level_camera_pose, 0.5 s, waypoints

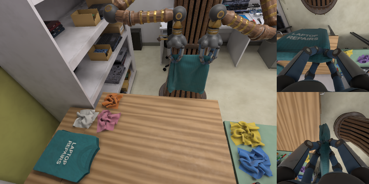R 183 598 808, -3 99 -13, 84 10 53, 9, tips 0 -10 179, 17 4 179, 2 18 179, -14 2 180. L 377 598 767, -3 99 -13, 84 10 54, 6, tips 0 11 180, 15 1 178, -2 -15 179, -17 -3 180. Base. Camera 1699, -8 74 66, 99 11 0
R546650452497599487584510553009t500500500i500500500m500500500r500500500 L594650442497599487584510554006t500500500i500500500m500500500r500500500 B500500500

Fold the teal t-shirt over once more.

R546663452497599487584510553000t500521486i469496479m498470480r532499478 L594663442497599487584510554000t500477486i472498480m502530479r532503478
